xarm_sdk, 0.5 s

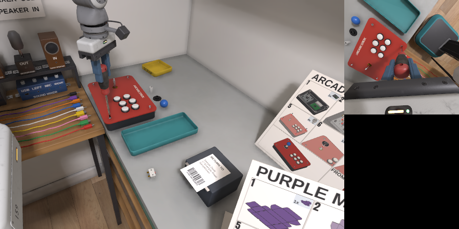R 426 251 223, 0 1 -100, -74 -67 -1, 31. Base. Camera 316 -346 554, 40 66 -63, 88 -48 6
arm.set_servo_cartesian([425.9, 251.5, 223.1, -179.5, 0.2, -47.6])
arm.set_gripper_position(239)
base.move(0.0, 0.0, 0.0)

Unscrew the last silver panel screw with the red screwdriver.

arm.set_servo_cartesian([425.0, 252.3, 222.0, -179.6, -0.4, 16.5])
arm.set_gripper_position(167)
base.move(-0.1, 0.0, 0.0)
